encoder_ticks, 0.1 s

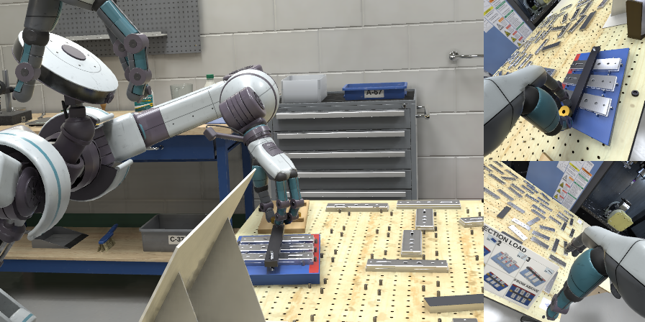R joints 32 116 32 52 112 -93 -22, 561 -809 444, 0 0 -100, 100 0 0, 119, tips 21 -14 152, 30 130 154, 6 130 155. L joints 145 40 -94 125 76 -65 54, 634 -24 74, 1 2 -100, -80 60 0, 19, tips 21 -37 153, 34 -76 155, 9 -77 155. Torso joints 272. Camera 944 -1650 521, -22 96 -19, 97 22 -6
2411,3365,2416,2636,3326,996,1796,119,21,-14,152,30,130,154,6,130,155,3697,2507,975,3469,2915,1308,2658,19,21,-37,153,34,-76,155,9,-77,155,272

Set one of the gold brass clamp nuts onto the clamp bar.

2412,3364,2415,2637,3325,996,1796,119,21,-14,152,30,130,154,6,130,155,3660,2532,1003,3430,3042,1390,2360,5,23,-60,146,32,-64,151,9,-67,150,273
